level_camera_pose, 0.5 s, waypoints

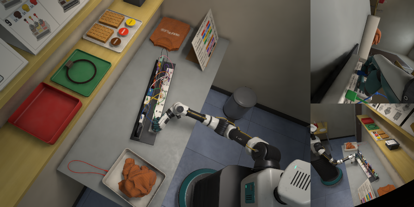R -3 1287 484, -90 43 7, -10 -5 -99, 4, tips 18 33 106, 19 59 108, 7 45 63, -10 43 56, -22 41 51. Base. Camera 1352, 2 89 45, 100 -2 0
R499822371410543507490495401004t500500500i500500500m500500500r500500500l500500500 B500500500

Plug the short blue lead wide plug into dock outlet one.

R499823371410544507490495401000t500503498i501495498
